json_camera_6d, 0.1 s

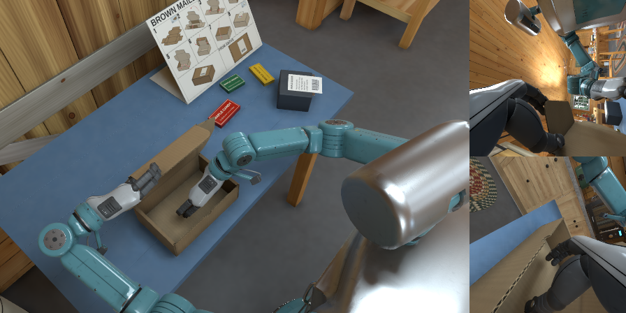R -107 124 1073, -31 33 89, -64 62 -45, 78, tips 15 0 124, 21 93 126, 4 93 125. L -203 43 885, 32 -54 78, -78 33 54, 48, tips 13 -15 124, 21 -78 125, 4 -78 125. Base. Camera 1823, 3 -57 -82
{"right": {"position": [-0.107, 0.124, 1.073], "rotation": [0.704, 0.710, -0.019, -0.639, 0.621, -0.454], "gripper": 0.078, "thumb": [0.015, 0.000, 0.124], "index": [0.021, 0.093, 0.126], "middle": [0.004, 0.093, 0.125]}, "left": {"position": [-0.203, 0.043, 0.885], "rotation": [0.544, 0.779, 0.312, -0.776, 0.325, 0.541], "gripper": 0.048, "thumb": [0.013, -0.015, 0.124], "index": [0.021, -0.078, 0.125], "middle": [0.004, -0.078, 0.125]}, "base": [0.000, 0.000, 0.000]}

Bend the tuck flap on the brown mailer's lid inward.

{"right": {"position": [-0.096, 0.095, 1.031], "rotation": [0.710, 0.703, -0.036, -0.639, 0.622, -0.453], "gripper": 0.078, "thumb": [0.015, 0.000, 0.124], "index": [0.021, 0.094, 0.125], "middle": [0.004, 0.093, 0.125]}, "left": {"position": [-0.205, 0.039, 0.882], "rotation": [0.653, 0.729, 0.208, -0.679, 0.441, 0.587], "gripper": 0.047, "thumb": [0.014, -0.016, 0.124], "index": [0.021, -0.077, 0.126], "middle": [0.004, -0.078, 0.125]}, "base": [0.000, 0.000, 0.000]}
